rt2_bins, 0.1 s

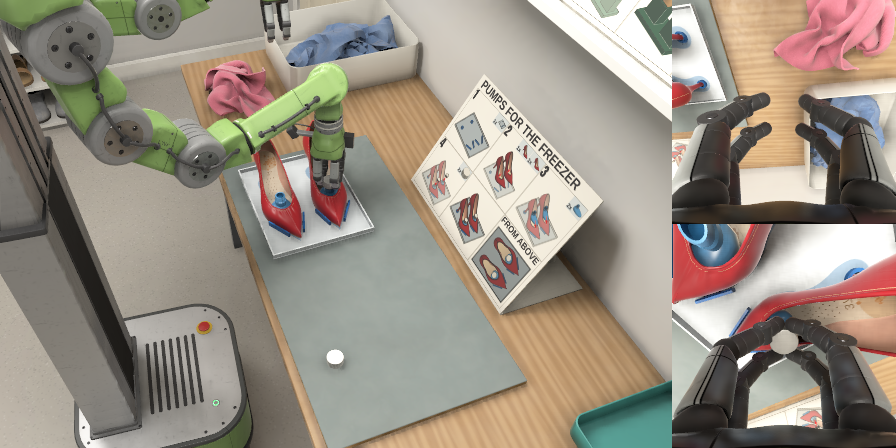R 500 -11 78, 1 1 -100, 44 90 1, 0, tips 20 -6 145, 18 9 146, -18 9 145, -18 -9 145. L 463 336 260, 0 0 -100, 4 100 0, 29, tips 18 22 147, 18 -22 147, -18 -22 147, -18 22 146. Base. Camera 237 -1043 1041, 18 67 -72, 97 -26 0

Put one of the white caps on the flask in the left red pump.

0 127 128 128 128 128 129 252 128 122 129 128 134 129 128 134 130 128 122 130 128 128 128 128 128 128 196 128 128 128 128 128 128 128 128 128 128 128 128 128 128 128
